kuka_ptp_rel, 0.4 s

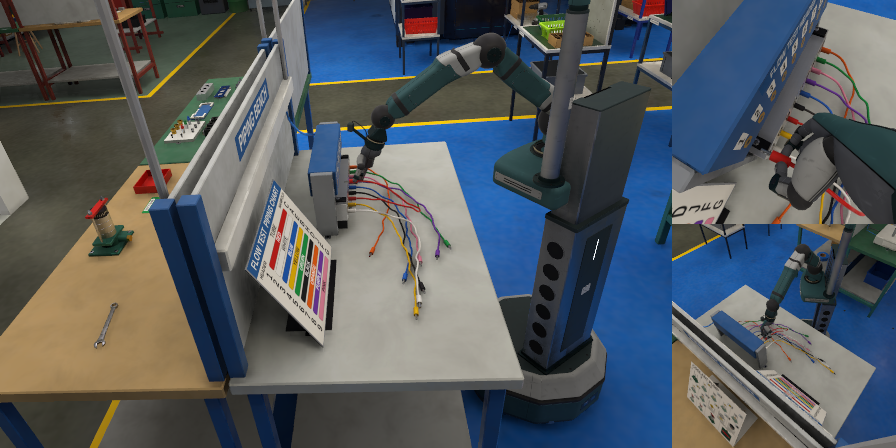R joints -61 39 85 36 111, 353 595 168, -26 69 -67, 63 -41 -66, 2, tips 17 34 106, 19 57 108, 6 45 62. Torso joints 680. Base. Camera -842 1355 964, 72 -41 -55, -54 -84 -9

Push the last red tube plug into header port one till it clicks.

PTP_REL {A1 0.04, A2 2.44, A3 -4.34, A4 2.21, A5 1.78}
GRIP(0.0)
SET_thumb({thumb_x 0.7, thumb_y 2.1, thumb_z -1.3})
SET_index({index_x 0.5, index_y -1.0, index_z -0.8})
